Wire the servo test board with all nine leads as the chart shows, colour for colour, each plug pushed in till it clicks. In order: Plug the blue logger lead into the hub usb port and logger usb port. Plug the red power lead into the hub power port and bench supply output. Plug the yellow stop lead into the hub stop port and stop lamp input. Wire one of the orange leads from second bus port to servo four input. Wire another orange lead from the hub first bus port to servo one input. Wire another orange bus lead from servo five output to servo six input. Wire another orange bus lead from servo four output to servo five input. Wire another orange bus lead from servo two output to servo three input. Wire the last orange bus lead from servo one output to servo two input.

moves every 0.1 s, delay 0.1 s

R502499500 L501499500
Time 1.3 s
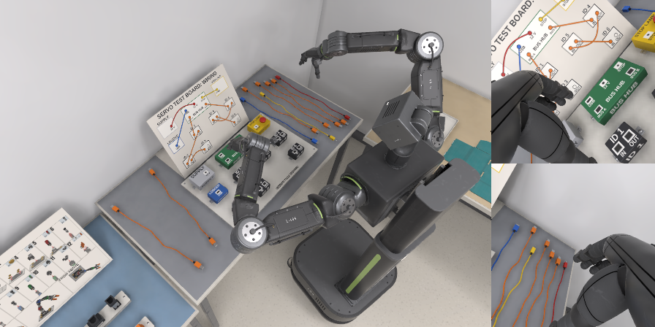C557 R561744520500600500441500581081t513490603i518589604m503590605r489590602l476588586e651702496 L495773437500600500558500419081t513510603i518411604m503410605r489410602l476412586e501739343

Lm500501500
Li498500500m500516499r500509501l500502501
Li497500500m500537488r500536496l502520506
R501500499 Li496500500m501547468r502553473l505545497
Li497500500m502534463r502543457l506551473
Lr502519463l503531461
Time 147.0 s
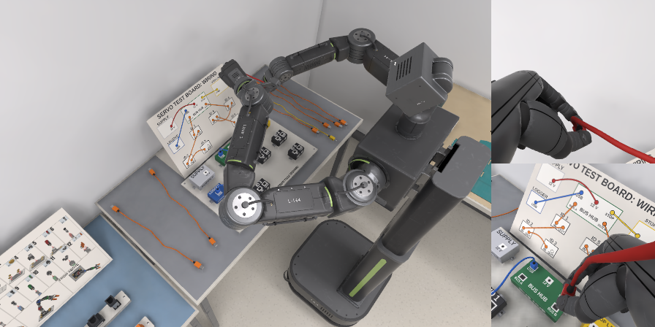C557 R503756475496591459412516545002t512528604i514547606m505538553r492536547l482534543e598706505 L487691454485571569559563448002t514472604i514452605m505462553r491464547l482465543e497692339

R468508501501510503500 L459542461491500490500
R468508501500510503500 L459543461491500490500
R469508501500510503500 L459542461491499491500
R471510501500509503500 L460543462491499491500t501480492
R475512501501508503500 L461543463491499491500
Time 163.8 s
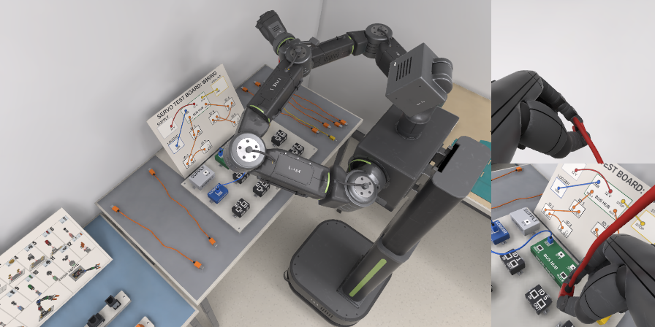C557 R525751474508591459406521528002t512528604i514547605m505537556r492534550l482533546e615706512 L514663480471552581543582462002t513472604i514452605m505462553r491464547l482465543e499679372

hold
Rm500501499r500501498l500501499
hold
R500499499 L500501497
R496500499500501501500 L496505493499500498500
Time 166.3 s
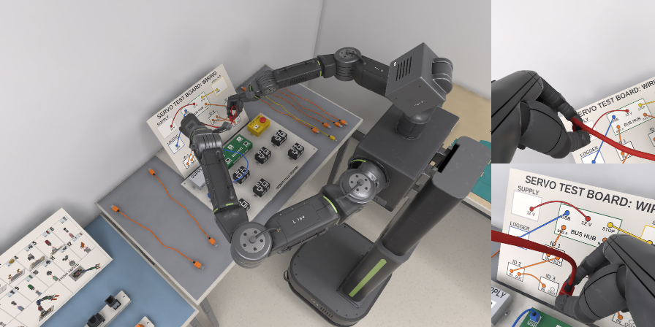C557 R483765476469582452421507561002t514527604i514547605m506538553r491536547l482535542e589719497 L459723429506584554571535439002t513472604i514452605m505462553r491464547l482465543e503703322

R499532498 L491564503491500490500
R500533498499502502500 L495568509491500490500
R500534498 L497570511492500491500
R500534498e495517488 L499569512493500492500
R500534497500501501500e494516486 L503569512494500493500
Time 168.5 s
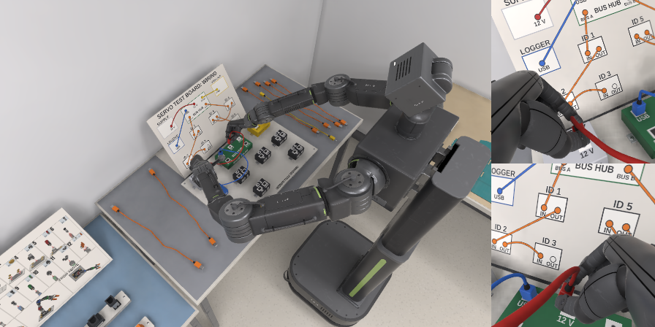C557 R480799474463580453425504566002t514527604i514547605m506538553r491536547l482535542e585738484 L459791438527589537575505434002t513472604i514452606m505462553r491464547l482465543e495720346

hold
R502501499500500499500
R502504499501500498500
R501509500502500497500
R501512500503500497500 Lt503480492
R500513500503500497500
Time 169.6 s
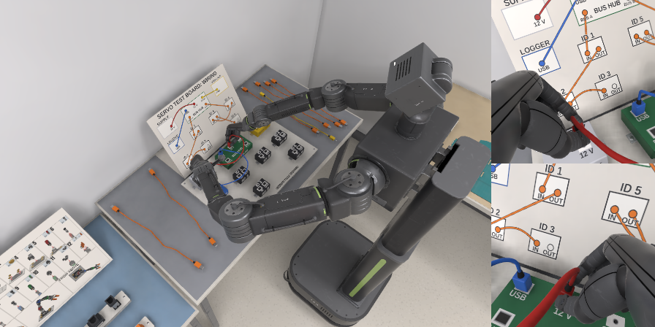C557 R479805475468583455425507566002t514527604i514547605m506538553r491536547l482535542e581740478 L459791437527589537575505434002t513472604i514452606m505462553r491464547l482465543e495720346

hold
R503504499
hold
hold
hold
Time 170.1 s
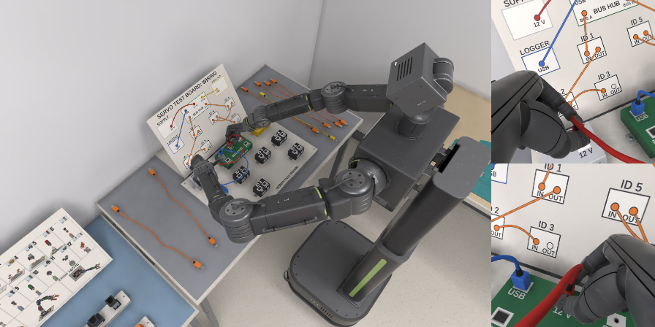C557 R479806475468583455425506566002t515527604i514547605m506538553r491536547l482535542e581740477 L459791437527589537575505434002t513472604i514452606m505462553r491464547l482465543e495720346

Rt499518494
hold
R502502498
R502501499
R502499499
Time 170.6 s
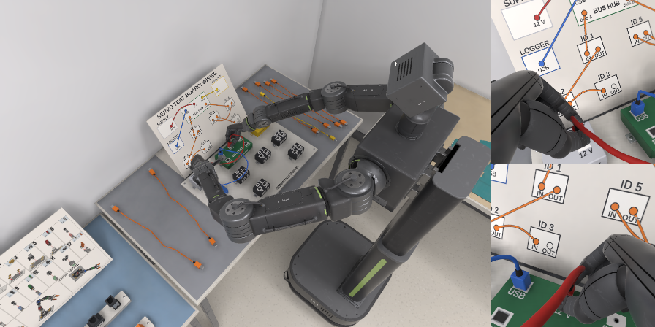C557 R479806475468583455425506566002t514527604i514547605m506538553r491536547l482535542e581740477 L459791437527589537575505434002t513472604i514452606m505462553r491464547l482465543e495720346

R502496499
R503492499
R503489499
R503487500t502519493i503482492
R503489500
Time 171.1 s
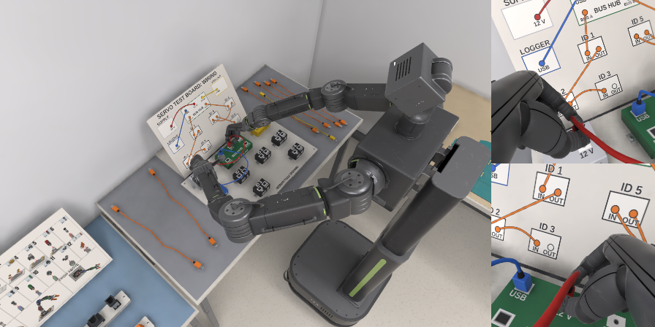C557 R479805475468583455425507566003t511527604i514547605m506538553r491536547l482535542e582739479 L459791438527589537575505434002t513472604i514452606m505462553r491464547l482465543e495720346

hold
Rt505519493
hold
hold
hold
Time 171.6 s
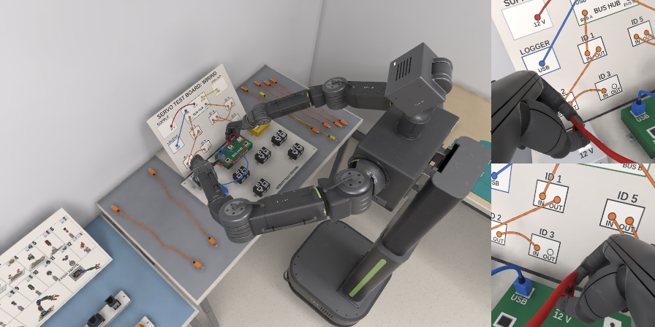C557 R479802475468583455425506566003t512527604i513547605m506538553r491536547l482535542e582738480 L459791437527589537575505434002t513472604i514452606m505462553r491464547l482465543e495720346

R502499499503500499500
R502500499505500498500
R501502498510499496500
R501503498513499495500
R501504498514499495500
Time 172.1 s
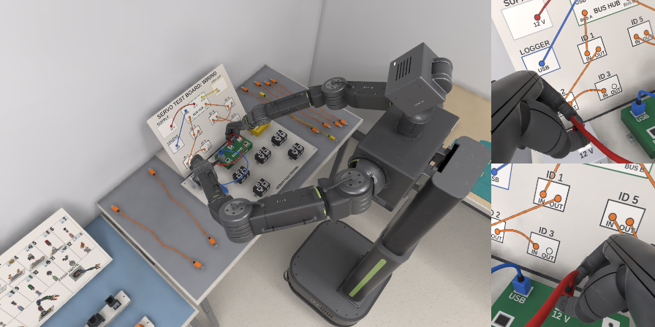C557 R479803475470586459425505566003t512527604i513547605m506538553r491536547l482535542e581738480 L459791438527589537575505434002t513472604i514452606m505462553r491464547l482465543e495720346

R501504499512500495500e492502485
R501505499e495506486
R502506499e497507488
R502506500e498506490 Lt504480492
R503505499
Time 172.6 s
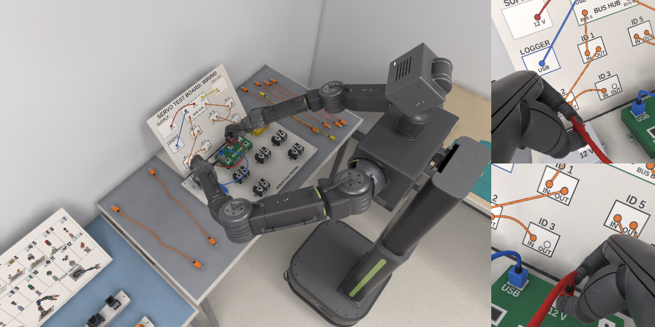C557 R479805475475593472425500566003t512527604i513547605m506538553r491536547l482535542e579739475 L459791437527589537575505434002t513472604i514452606m505462553r491464547l482465543e495720346

R503505499
hold
R502504500
hold
hold
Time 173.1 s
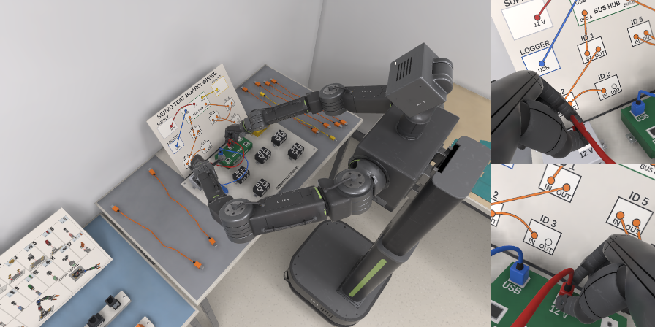C557 R479806475475593472425500566002t513527604i513547605m506538553r491536547l482535542e579739474 L459791437527589537575505434002t514472604i514452606m505462553r491464547l482465543e495720346

hold
R503502500
hold
hold
Rt503527487i506474486
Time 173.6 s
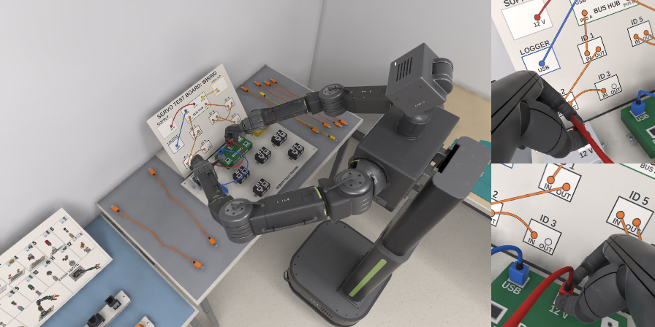C557 R479807475475593472425500566002t514527604i513547605m506538553r491536547l482535542e579740473 L459791437527589537575505434002t514472604i514452606m505462553r491464547l482465543e495720346

Rt504532483i507469481
Rt504532483
R503502501
Ri507468480
R504503501
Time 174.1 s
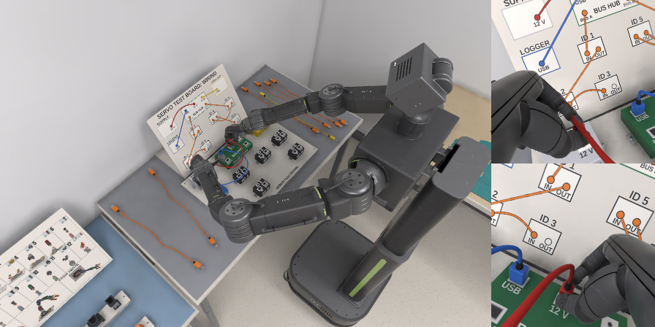C557 R479807475475593472425500566001t514528604i513547605m506538553r491536547l482535542e579740474 L459791437527589537575505434002t514472604i514452606m505462553r491464547l482465543e495720346

R504504500
R504506500
R503508500 Lt501480492
R503509500
R503509500
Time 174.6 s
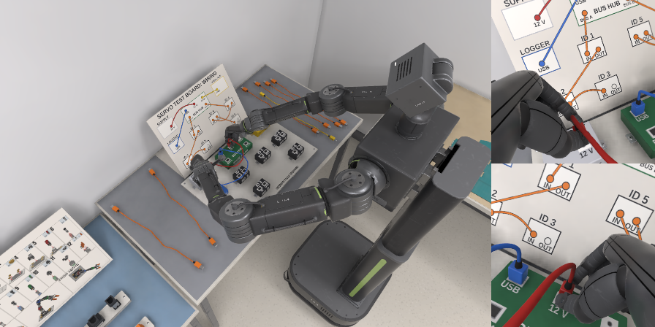C557 R479807475475593472425500566001t515529604i514547605m506538553r491536547l482535542e579740473 L459791437527589537575505434002t514472604i514452606m505462553r491464547l482465543e495720346

R504510500 L501500501
Rt501531484
hold
R503508500
hold
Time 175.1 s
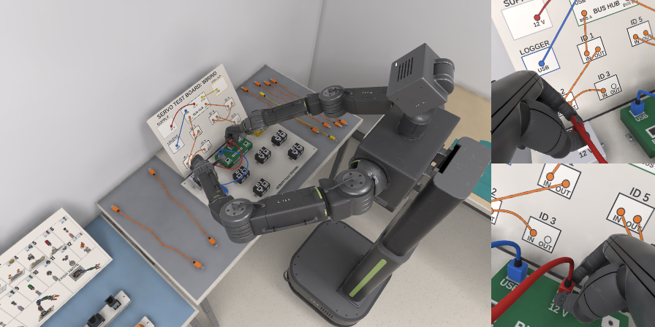C557 R479808475475593472425499566001t516529604i514547605m506538553r491536547l482535542e578740472 L460791437527589537575505434002t513472604i514452606m505462553r491464547l482465543e495720346

hold
hold
R503506500t500517494i503482492
R503504500t500501500i500499500
R503502500t500499500i500501500
R503499499t499499500i499501500
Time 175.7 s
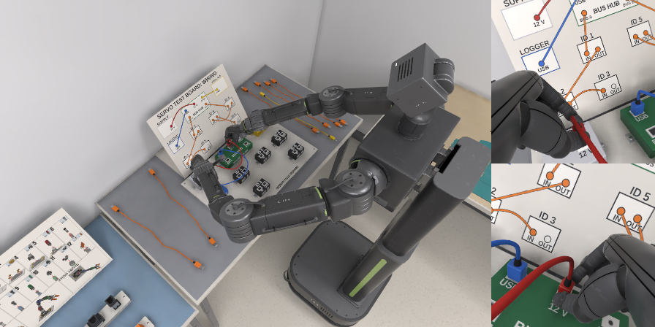C557 R479808475475593472425500566003t517528604i514548606m506538553r491536547l482535542e578740472 L459791438527589537575505434002t513472604i514452606m505462553r491464547l482465543e495720346

Rt500499499i500502499
R503494499501500500500t500498499
R503494499501501499500t498492500i499510500m500500502r500499503l500499503
R502494499501501498500t497492500m500499506
R502493498502502497500t497495501m500500504r500498506l501498505
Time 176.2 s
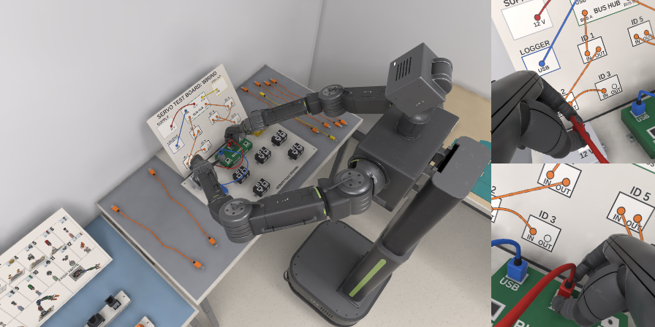C557 R479808475476593473425500566009t516523604i514553605m506538554r491536547l481535543e579740473 L459791438527589537575505434002t513472604i514452606m505462553r491464547l482465543e495720346

R502491497502503496500t498499501m500500502r500500503l500500503
R502491497502503496500m500500502r500500503l501498503
R502493497502503497500t499501500l501499502
R502496498501502498500r500500502l501499502
Rm500500502
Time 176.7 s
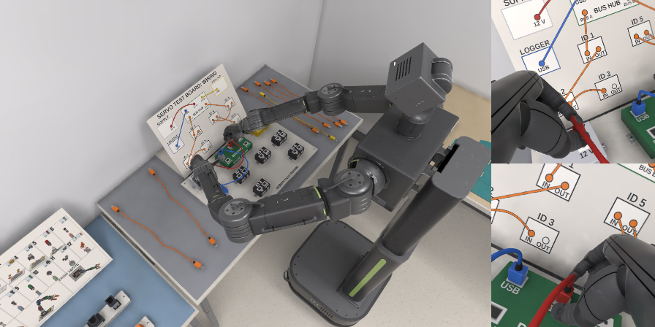C557 R479805475479595476427502569017t513518605i513560606m506537559r491535553l482533549e577738473 L459791438527589537575505434002t513472604i514452606m505462553r491464547l482465543e495720346

Rr500500501
Rm500500502
Rr500499501
Rm500500502
R502498499501500501500
R503498499501501503500
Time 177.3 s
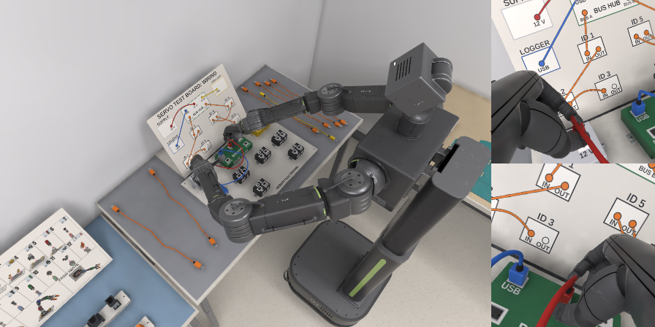C557 R479805474480595476428502569017t513519604i513560606m506536562r491534555l482532550e577738472 L459791438527589537575505434002t513472604i514452606m505462553r491464547l482465543e495720346

R504499499501502505500
R505499499501503507500
R504499498501503506500
hold
hold
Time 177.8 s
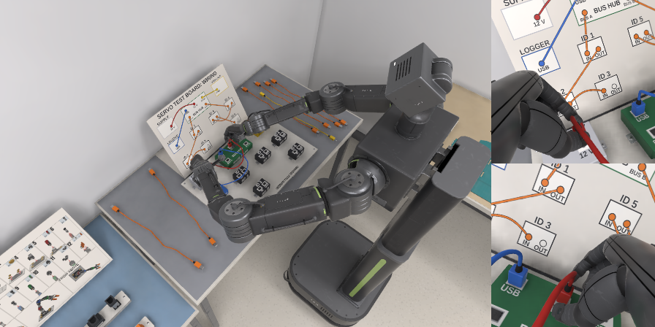C557 R480805474473594479430496572017t513519604i513560606m506536563r491534555l482532550e579739475 L459791438527589537575505434002t513472604i514452606m505462553r491464547l482465543e495720346

R502499500
hold
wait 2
Rt500503500i500496500
Rt500505500i500494500
Ri500493500
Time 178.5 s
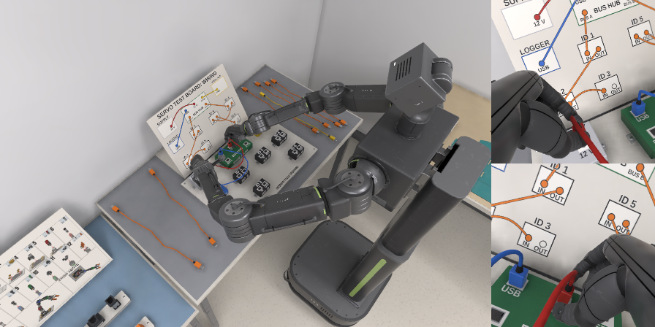C557 R480805474472594479431496572014t513520604i513558606m506536563r491534555l482532550e580740475 L459791438527589537575505434002t513472604i514452606m505462553r491464547l482465543e495720346

Rt500504500i501493500
Rt500504500i501493500
Rt500504500i501493500
Rt500504500i500497499
Rt500501500i501496499
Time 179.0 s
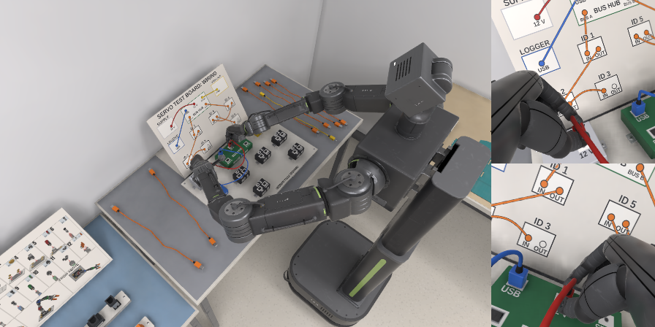C557 R480805474472594479431496572004t513526605i513549606m506537563r491534555l482532550e580740475 L459791438527589537575505434002t513472604i514452606m505462553r491464547l482465543e495720346

Rt501508497i502489496m500500499r500500499
Rt501515495i503482493m500500497r500500497l500500498
Rt502519493i504479491
Rm500500497l501500498
Rt502519493i504480491m500500497r500500498l501501498
Rr500500498
Rm500500497r500500498l500500498
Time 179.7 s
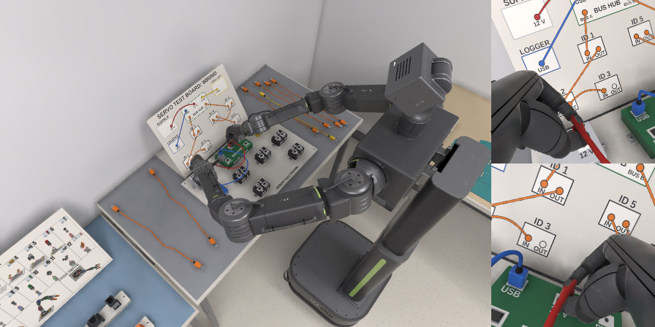C557 R480805474472594479431496572002t513527604i513547606m506537558r492534552l483533547e580740475 L459791438527589537575505434002t513472604i514452606m505462553r491464547l482465543e495720346

hold
Rm500500497r500500498l500500498
Rt504527488i506472485r500500498
Rt505532483i507468480m500500498r500501498
R503499500t505533482i508467479m500501498l500501499
R503499501r500501499
Rt505532483r500501499l500501499
